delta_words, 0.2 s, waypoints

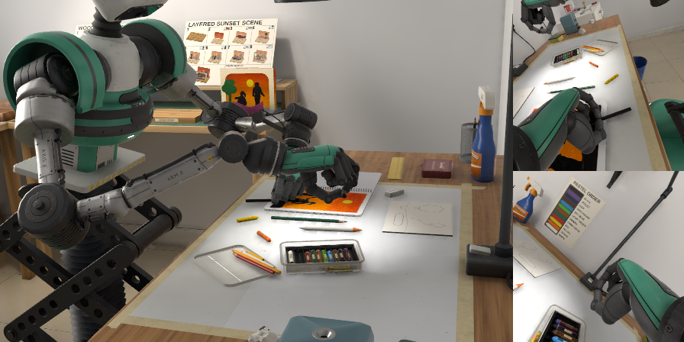R 144 358 1059, 56 83 0, 83 -56 2, 0, tips 18 37 106, 19 53 107, 6 45 63, -10 43 56, -22 41 51. L 19 482 1391, -34 94 -1, -8 -2 100, 0, tips 18 -36 107, 20 -52 108, 7 -46 63, -10 -43 56, -22 -42 51. Base. Camera 484, -1 28 96, 100 5 0

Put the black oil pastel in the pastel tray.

R down 3 tipaway 1 tipleft 1t503518491i506479478m500500500r500500499l501499501 L right 0t501491496i501509494m500500500r500500501l500500500 B500500500
